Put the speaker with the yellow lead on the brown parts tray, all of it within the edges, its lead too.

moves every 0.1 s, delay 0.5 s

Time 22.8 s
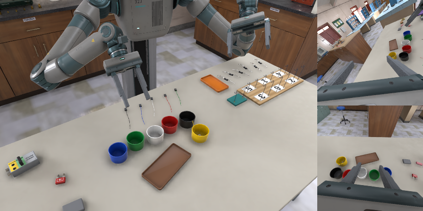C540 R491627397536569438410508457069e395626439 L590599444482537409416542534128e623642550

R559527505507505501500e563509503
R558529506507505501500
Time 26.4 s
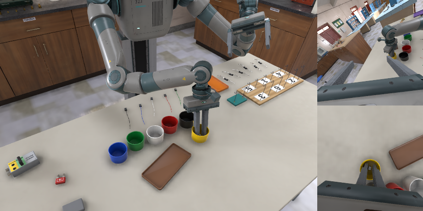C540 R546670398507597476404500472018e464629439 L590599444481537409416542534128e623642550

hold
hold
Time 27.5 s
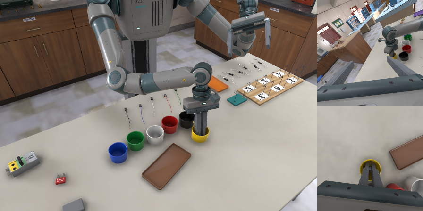C540 R546671398507597476404500472010e464630440 L590599444481537409416542534128e623642550

R491448494496491499500e481456475
R484449488494487498500e466449470
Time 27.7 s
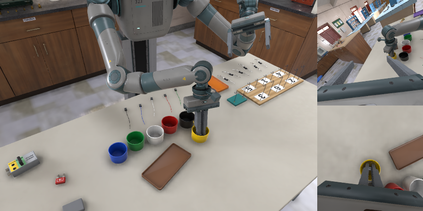C540 R546669398507597476404500472010e464629439 L590599444481537409416542534128e623642550

R477452482493484497500e459457474
R469460475492483497500
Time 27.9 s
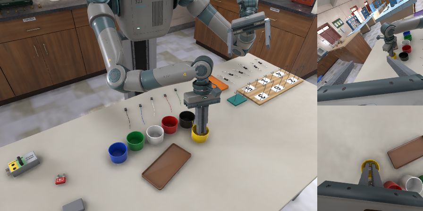C540 R546663398508597475404500471010e464627438 L590599444481537409416542534128e623642550

R464468470492482497500
R460478466492482497500
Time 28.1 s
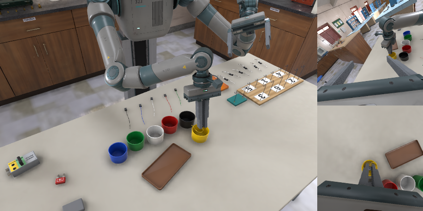C540 R546654397509596474405500468010e463622436 L590599444481537409416542534128e623642550

R457487464492482496500
R456497463492483496500
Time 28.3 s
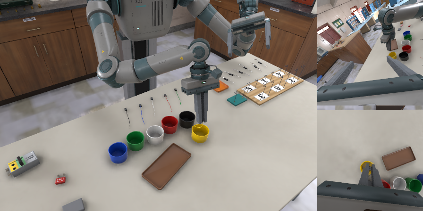C540 R543646395512595471408500461010e458614431 L590599444481537409416542534128e623642550

R456504463492483497500
R458511464492483497500
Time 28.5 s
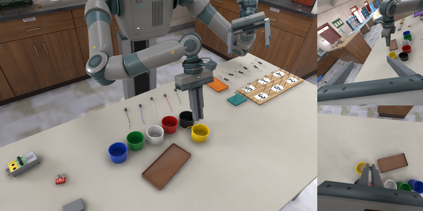C540 R538639391517593467413499451010e450608427 L590599444481537409416542534128e623642550

R460516466492483497500
R464522469492484497500
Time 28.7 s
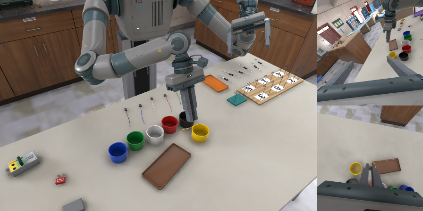C540 R532635385523591465419498442010e441606425 L590599444481537409416542534128e623642550

R469523474493486497500
R477520481494489498500e470505508
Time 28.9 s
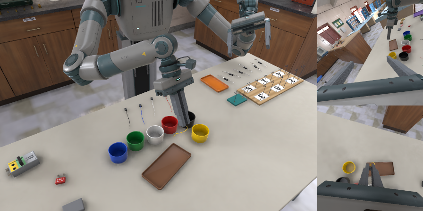C540 R524635378528589463425497434010e431606424 L590599444481537409416542534128e623642550

R485514488496493498500e478496504
R492507494e487493501
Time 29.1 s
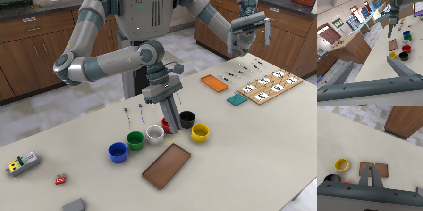C540 R517637372533586462432495427010e421607425 L590599444481537409416542534128e623642550

R496502498
hold
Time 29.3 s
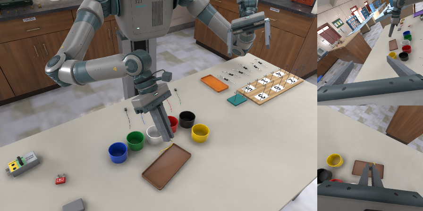C540 R511641366539584462439492421010e413609427 L590599444481537409416542535128e623642550

hold
hold
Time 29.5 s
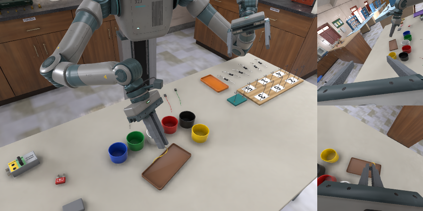C540 R507646362543582462445490417010e405610428 L590599444481537409416542534128e623642550

hold
hold
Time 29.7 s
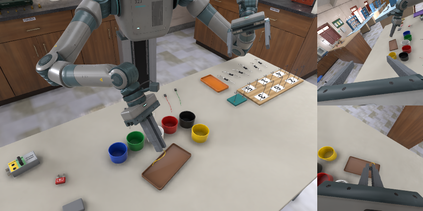C540 R506646362543582462446490417010e404609429 L590599444481537409416542534128e623642550

R500499502
hold
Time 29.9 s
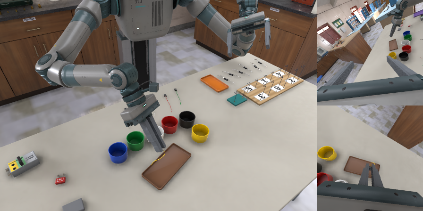C540 R506646362543582462446490417010e404609428 L590599444481537409416542534128e623642550

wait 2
R502501499
R505505496
R510511493500501500500
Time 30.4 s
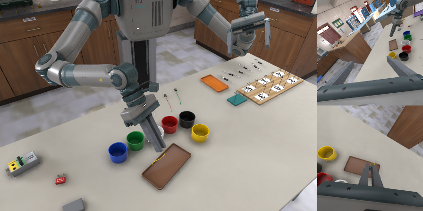C540 R506646362543582462446490417010e404609428 L590599444481537409416542534128e623642550

R514516492500502500500
R516520496501502500500
R515521503502500500500
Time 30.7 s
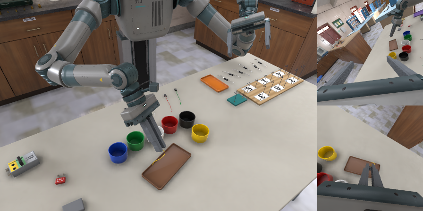C540 R506646362543582462446490417010e404609428 L590599444481537409416542534128e623642550

R515521512503498499500
R513521517504497499500
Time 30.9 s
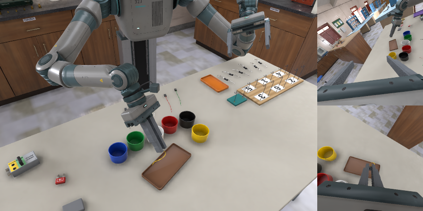C540 R506647361543582462446490417010e404609428 L590599444481537409416542534128e623642550

R513522521504497499500
R513522522505497500500
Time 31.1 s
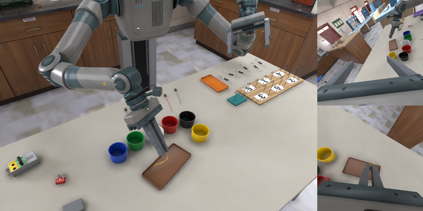C540 R510651359543582462445490417010e409611428 L590599444482537409416542534128e623642550

R512521522505496500500e507508502
R511520520504496500500e506505501
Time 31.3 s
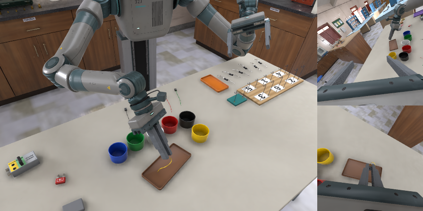C540 R512654360543582462444491417010e410612428 L590599444481537409416542534128e623642550

R508518516503497499500e504504501
R506515512e503504501
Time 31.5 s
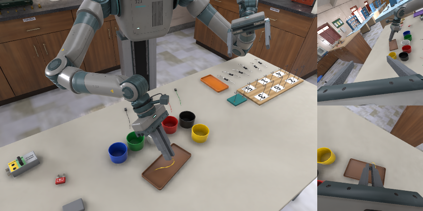C540 R515658363544583466446494416010e412615429 L590599444481537409416542534128e623642550

R503510506e503502500
R501506503501500500500
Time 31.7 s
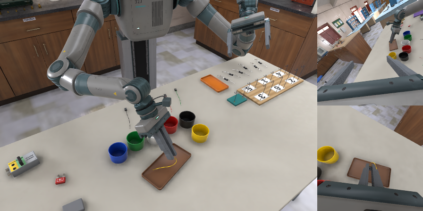C540 R517663367545584469448496415010e413616429 L590599444481537409416542534128e623642550

hold
hold
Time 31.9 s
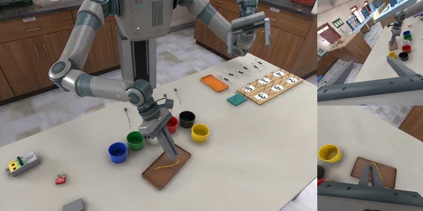C540 R519665369545584471449498414010e413617429 L590599444481537409416542534128e623642550

hold
R499499501500500500510
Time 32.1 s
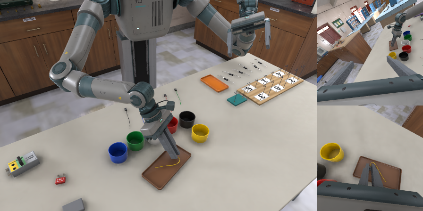C540 R520668371546585473450499413010e413617429 L590599444481537409416542534128e623642550

hold
hold
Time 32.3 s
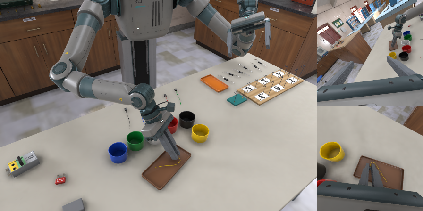C540 R520670372546585473450500413010e414617429 L590599444481537409416542534128e623642550

hold
hold
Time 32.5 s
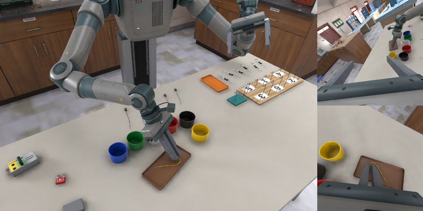C540 R520670372546585474450500413010e414617429 L590599444481537409416542534128e623642550

R499496501
R498492502500501500511
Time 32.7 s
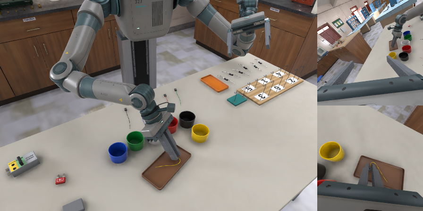C540 R520670372546585474450500413020e414617429 L590599444481537409416542534128e623642550

R494483503500503500500
R490474505500505500525
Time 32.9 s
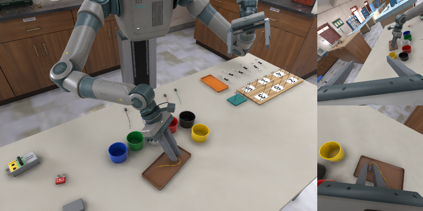C540 R520670372546585474450500413020e414617429 L590599444481537409416542534128e623642550

R485462507500509500500
R482455508500511500524
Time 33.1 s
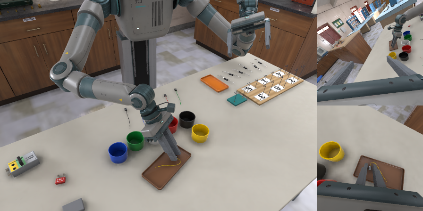C540 R520670372546585474450500413020e414617429 L590599444481537409416542534128e623642550

R481451509500513500500
R481454509500513500509
